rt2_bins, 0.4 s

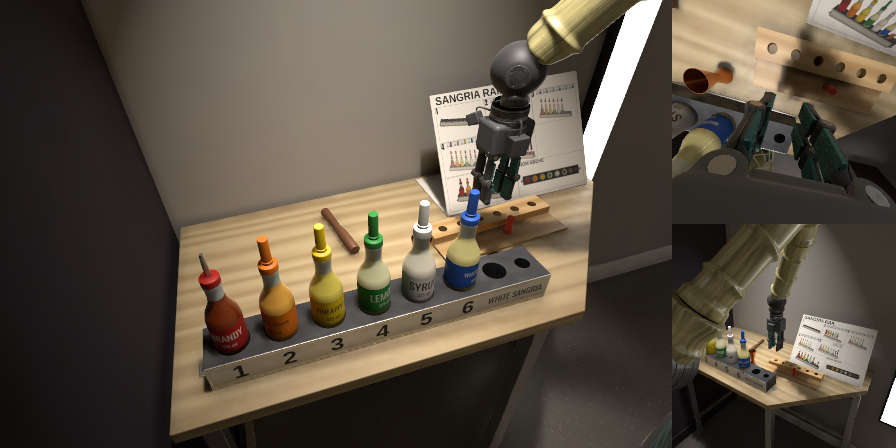R 608 -324 177, 0 1 -100, -30 -95 -1, 34. Camera 208 276 623, 68 -40 -61, -55 -84 -6

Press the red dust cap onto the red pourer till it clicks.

0 131 71 84 128 128 128 178
